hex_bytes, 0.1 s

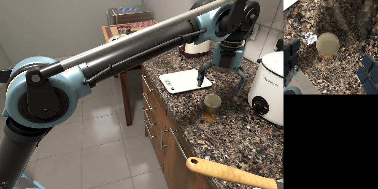R 267 377 534, -1 100 0, 88 1 -47, 120. Camera 488, -3 59 80, 100 5 0

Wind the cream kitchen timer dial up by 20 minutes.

8057DB899800800800004
